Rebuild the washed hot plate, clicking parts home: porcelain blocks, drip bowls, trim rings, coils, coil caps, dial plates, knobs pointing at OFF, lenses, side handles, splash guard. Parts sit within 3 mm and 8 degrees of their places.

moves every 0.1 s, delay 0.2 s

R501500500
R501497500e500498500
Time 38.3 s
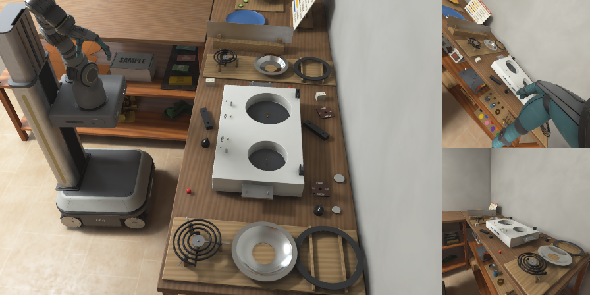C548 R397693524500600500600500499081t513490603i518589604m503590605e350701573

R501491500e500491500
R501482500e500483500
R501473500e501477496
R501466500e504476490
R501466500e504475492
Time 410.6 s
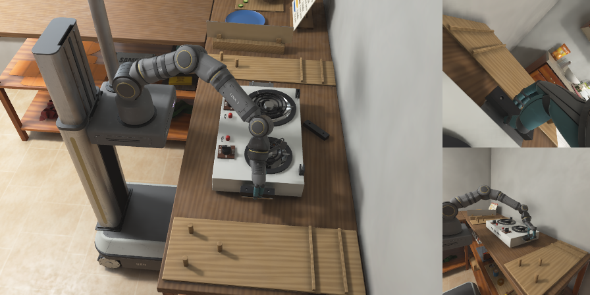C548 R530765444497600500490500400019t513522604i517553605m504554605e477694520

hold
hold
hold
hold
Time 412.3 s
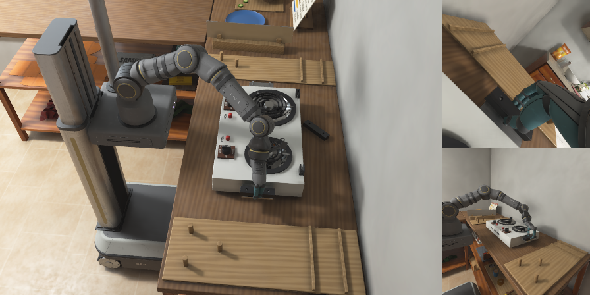C548 R530765443496600501491501400022t513520605i517554605m504554606e476693520

Rt500499500i499502500m500502500
Rt500496499i499504500m500504500
Rt500492499i500510500m500508499
R500500499t500495500m500507500
Rt500498500i501505500
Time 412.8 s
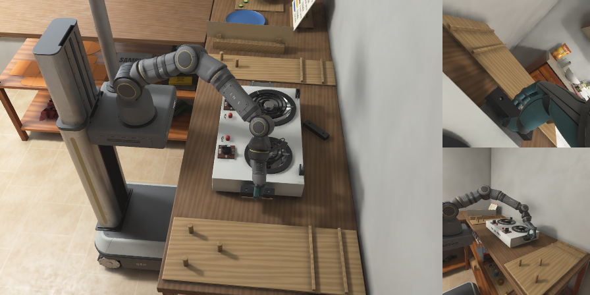C548 R530765444496600501491501400029t513517604i517558605m504558606e476693520

R500499499i501500500
R500492500
R500482501t500501500
R506470510500497500500
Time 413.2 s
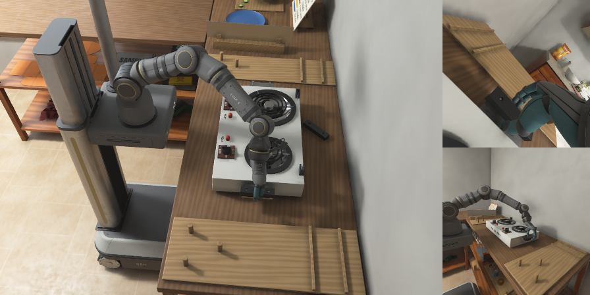C548 R530765443496600501491501400039t512513604i517565605m504564606e476693520

R515461522500492500500
R526464538499480500500
R535473550499467499500
R543485561498458499500
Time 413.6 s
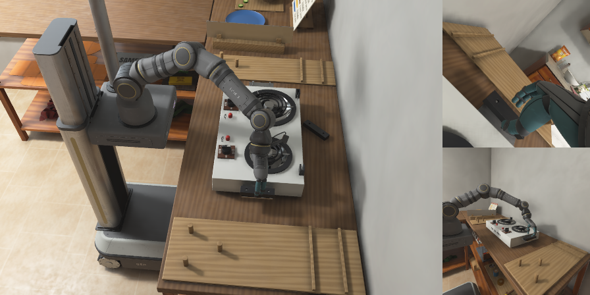C548 R532756447496600501495501400037t513514604i518564605m504564606e474688523

R547493568498454498500
R550497573498452498500
R552498575499452497500
R552499575499452497500
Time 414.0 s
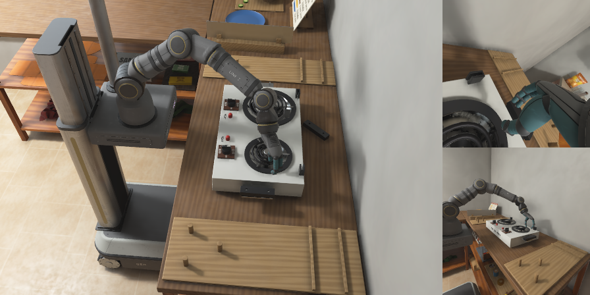C548 R546751465498600498537499407037t513514604i518564605m504564606e469682529

R552499574499453496500
R552500574499452496500
R551500573500452496500
R550503571501450496500
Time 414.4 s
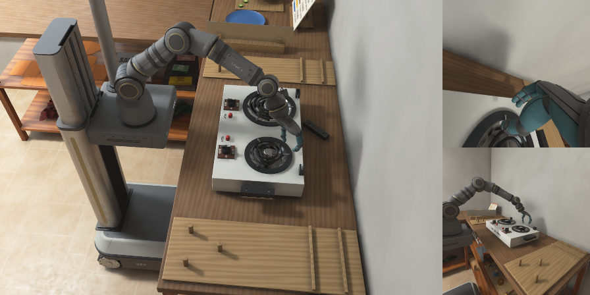C548 R560751486501600496574496433037t513514604i518564605m504564606e468681530

R547506566501449496500
R544511560502451496500
R540516554502455496500
R535527545503468497500
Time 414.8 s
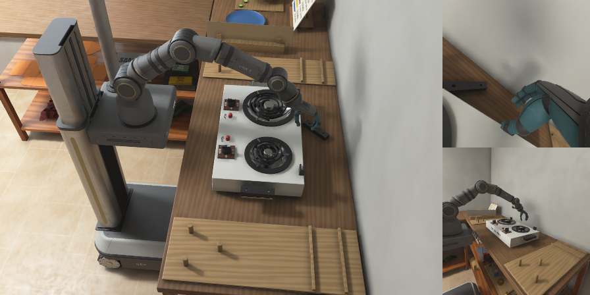C548 R577753511506600498599494487037t513514604i518564605m504564606e474689521

R529539537502481498500
R520542525
R511538515501497499500
R505526507
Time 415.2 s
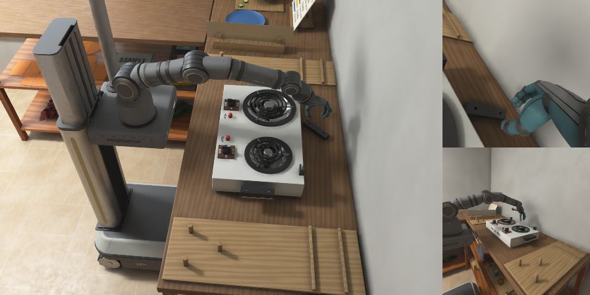C548 R588759525509600502598491519037t513514604i518564605m504564606e481703519

hold
hold
hold
hold
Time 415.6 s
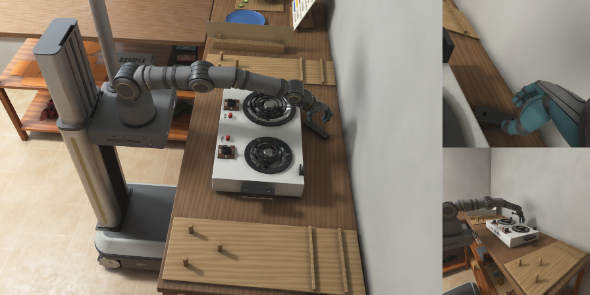C548 R591769529509600503597490522037t513514604i518564605m504564606e484713521

hold
hold
hold
R499499499
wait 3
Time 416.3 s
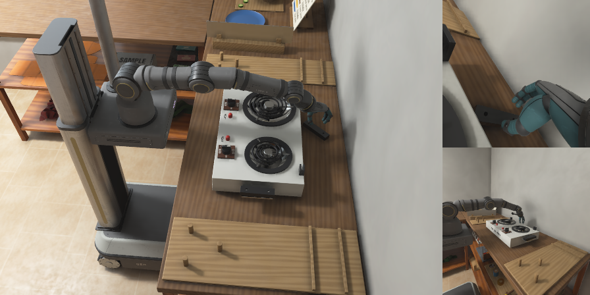C548 R590769529509600503597490522037t513514604i518564605m504564606e484712521

R499507500t500498500i500502500m499502499
R499514500t500493500i500508500m499508499
R498519500
R499520500t500494500m500506500
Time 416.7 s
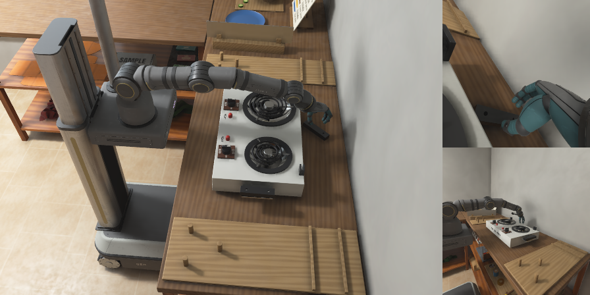C548 R590770529509600503597490522039t512514604i518565605m504565605e484713521

R499519500
R500518500
R500512500
hold
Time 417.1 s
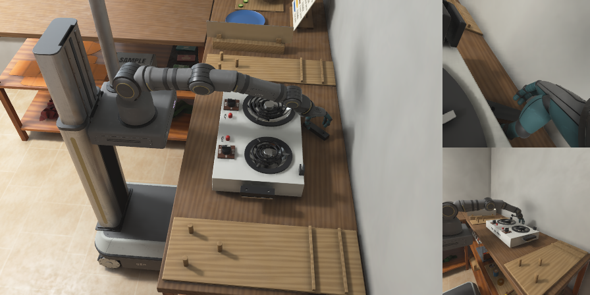C548 R590776529509600503597490522052t512507604i518572605m503572605e484716521

hold
hold
hold
Rt500506500i500494500m500495500
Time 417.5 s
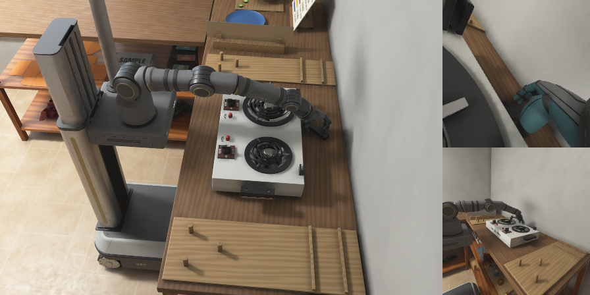C548 R590779529509600503597490522053t512507604i518572605m503572605e485717521

hold
Rt500506500m500495500
Rt500505500i500495500m500495500
Rt500504500i500495500m500495500
Rt500504500i500495500m500495500
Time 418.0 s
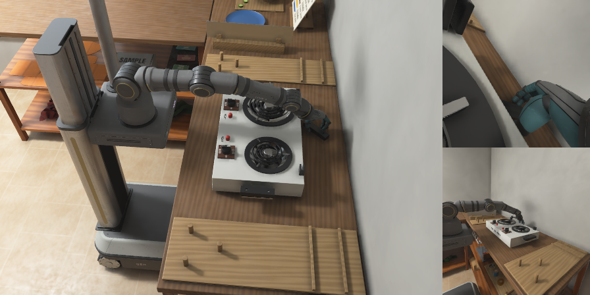C548 R590779529509600503597490522041t513513604i518566605m503567605e485717521

Rt500504500i500495500m500495500
Ri500496500m500495500
Rt500499500i500496500m500501500
Ri500496500m500501500
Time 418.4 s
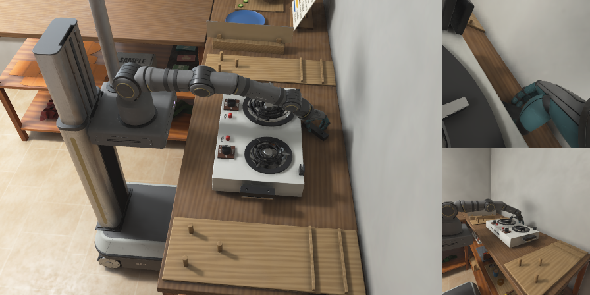C548 R590779529509600503597490522032t513516604i518559605m503562605e485717521

Ri500496500
Ri500496500
Ri500496500
Ri500496500
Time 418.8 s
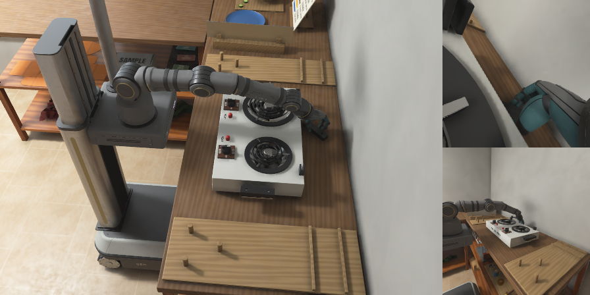C548 R590779529509600503597490522032t512515604i518555605m503563605e485717521

hold
Rt501506499i500497499m500498499
Rt501513498i499495498m500496499
Rt501517497i499492497m500495499
R500497499t501514497
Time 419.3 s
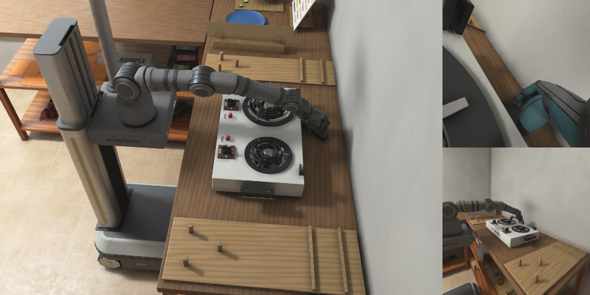C548 R590779529509600503597490522029t513515604i518552605m503562605e485717521

R500493499t501514497i500489496m500495499
R499484499i500488496
R499474500
R496461503
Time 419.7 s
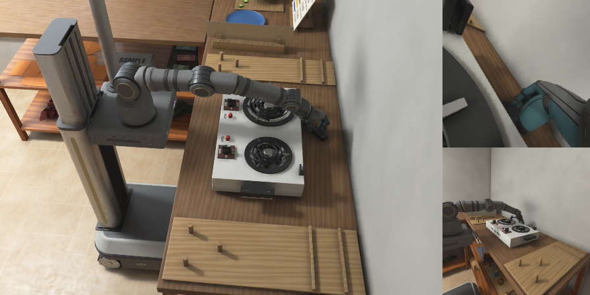C548 R590778529509600503597490522025t513519604i517553605m503560605e485716521

R492447508
R483439517500497500500
R472438527500492500500
R461445538500483500500
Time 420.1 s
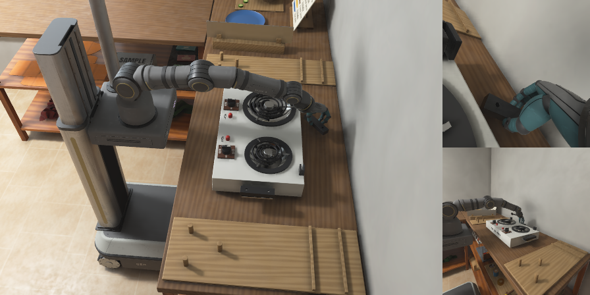C548 R589766530510599503597490522025t513518604i518552605m503559605e482705521

R453457546500474500500
R447470553500468500500
R443481557500466500500
R441489560500466500500
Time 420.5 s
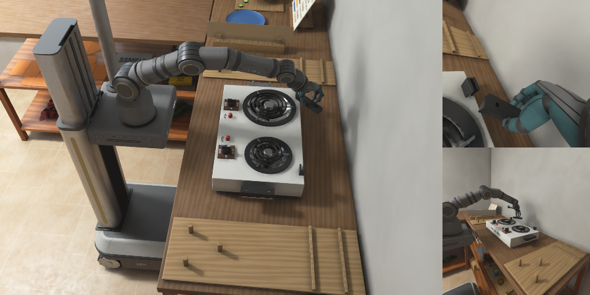C548 R578750542509599504592490538025t513518604i518552605m503559605e473688519

R441494561500467500500
R441500561500467500500
R441505560500465501500
R446513555501467501500
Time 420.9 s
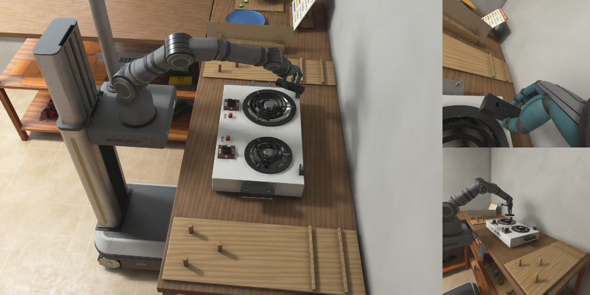C548 R560746560508599507573490568025t513518604i518552605m503559605e466681516

R453521547501475501500
R466527535501484500500
R478527522
R489522511
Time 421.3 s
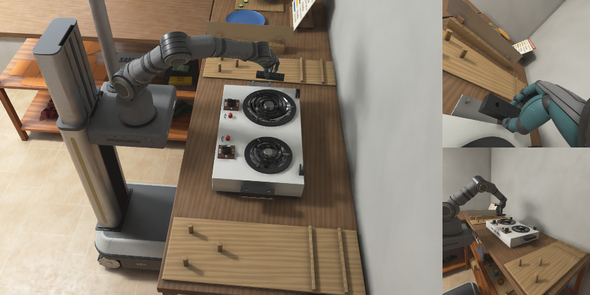C548 R544751577505600509548490587025t513518604i518552605m503559605e466681515

hold
hold
hold
hold
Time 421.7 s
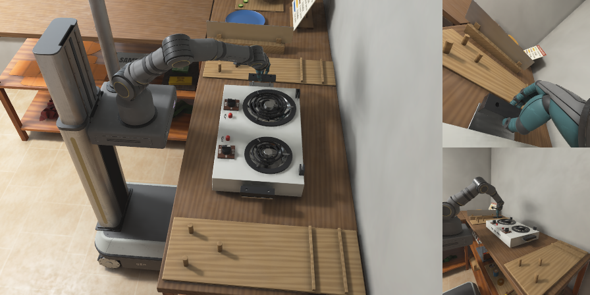C548 R540757581505599509544490589025t513518604i518552605m503559605e467682515

hold
R500500500
R500502501
R500504501499500499500t500514497i499490497
R501505502498500498500
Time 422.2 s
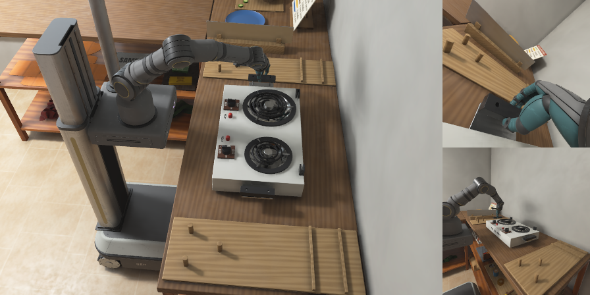C548 R540758581505599509544490589025t513518604i518552605m503559605e467683515

R501506502498500498500
R500506502
R500507501499500499500
R500507500
